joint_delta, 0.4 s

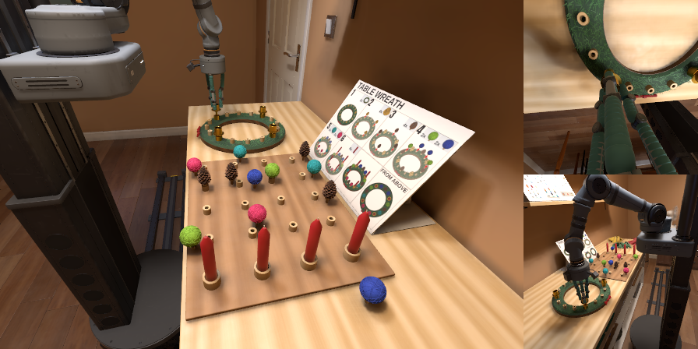R joints -80 37 58 101 -7 25 -3, 365 414 93, 0 0 -100, 65 -76 0, 27. Torso joints 892. Base. Camera 309 -669 457, 20 80 -56, 97 -23 3

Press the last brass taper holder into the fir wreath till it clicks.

R505495544477507474507491 B500500500
